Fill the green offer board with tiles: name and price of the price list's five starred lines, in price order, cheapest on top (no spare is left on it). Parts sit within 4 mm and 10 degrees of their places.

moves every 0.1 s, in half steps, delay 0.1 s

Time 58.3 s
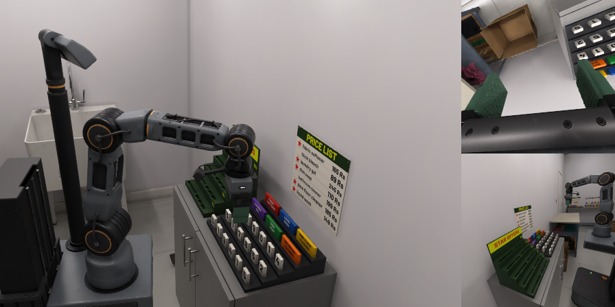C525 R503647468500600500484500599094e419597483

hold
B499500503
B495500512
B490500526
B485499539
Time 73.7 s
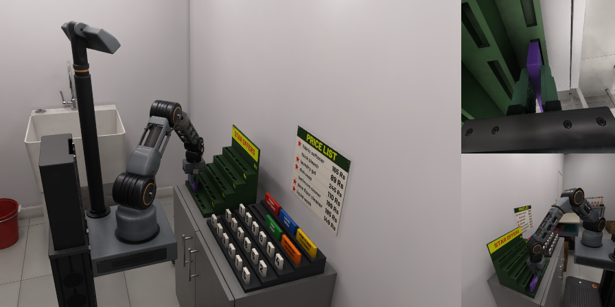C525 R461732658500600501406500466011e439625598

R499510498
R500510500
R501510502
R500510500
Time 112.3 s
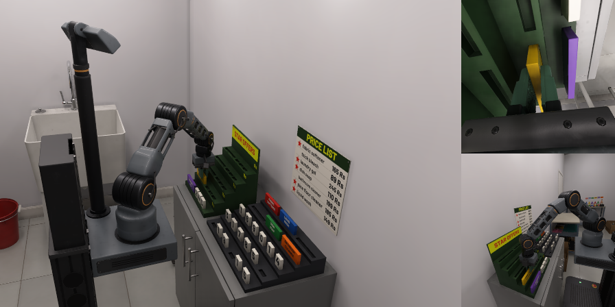C525 R472726663500600501406500466011e444628598

hold
hold
hold
R500490500
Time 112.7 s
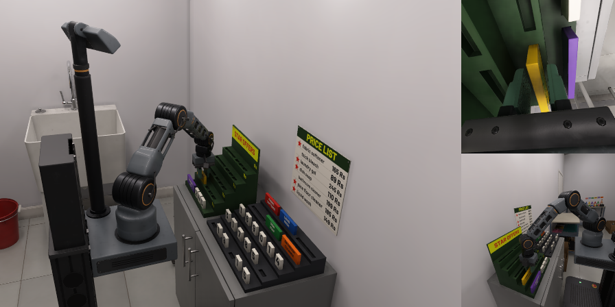C525 R472726663500600501406500466025e444628598

R500470497
R503456482
R510450454
R517460426
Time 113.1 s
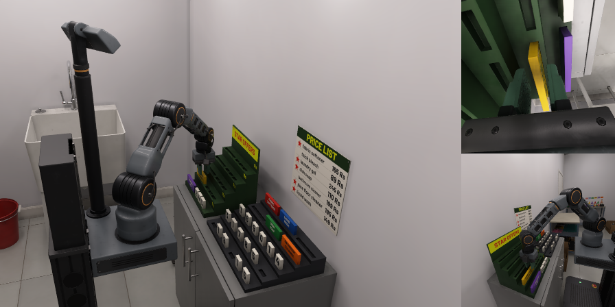C525 R474717656500600501406500466025e443621592

R522478406
R522496395
R524504391
R524508391
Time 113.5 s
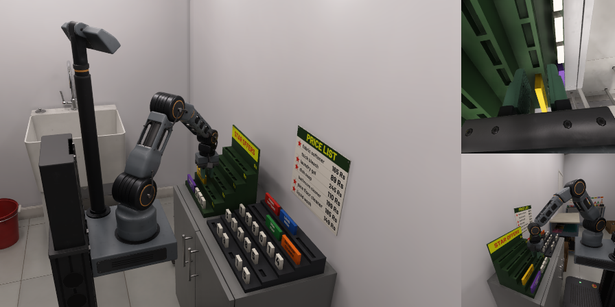C525 R479716633500600501406500466025e443611579

R524510394
R524510394
R525508392
R524508391
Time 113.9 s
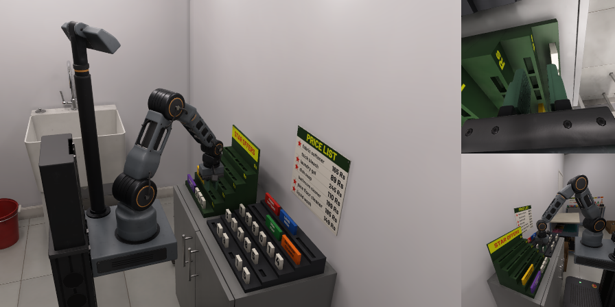C525 R484717613500600501406500466025e444606568

R524510394
R524512394
R524514394
R523522399
